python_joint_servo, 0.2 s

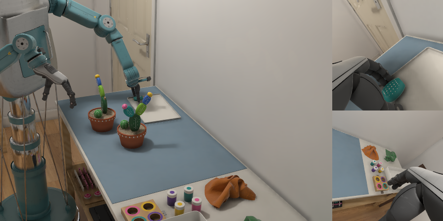R joints 33 51 -14 120 46 -93 31, 464 -326 360, 0 0 -100, 100 0 0, 96, tips 15 -12 123, 21 106 124, 4 106 125. L joints 63 38 -120 57 -113 70 -9, 396 484 24, 15 14 -98, 59 -80 -2, 50, tips 15 -14 124, 24 -80 125, 6 -80 125. Torso joints 466. Base. Camera 1263 -1414 976, -31 84 -44, 93 36 3
right.servo_j([0.573, 0.882, -0.252, 2.087, 0.800, -1.625, 0.546])
right.gripper.move(0.096)
right.move_thumb(0.015, -0.012, 0.123)
right.move_index(0.021, 0.106, 0.124)
right.move_middle(0.004, 0.106, 0.125)
left.servo_j([1.100, 0.658, -2.100, 0.994, -1.976, 1.226, -0.151])
left.gripper.move(0.050)
left.move_thumb(0.015, -0.014, 0.124)
left.move_index(0.024, -0.080, 0.125)
left.move_middle(0.006, -0.080, 0.125)
torso.move(0.466)
base.move(0.000, 0.000, 0.000)

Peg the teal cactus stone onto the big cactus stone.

left.servo_j([1.089, 0.651, -2.099, 0.975, -1.975, 1.216, -0.156])
left.gripper.move(0.051)
left.move_index(0.024, -0.079, 0.125)
left.move_middle(0.006, -0.079, 0.125)
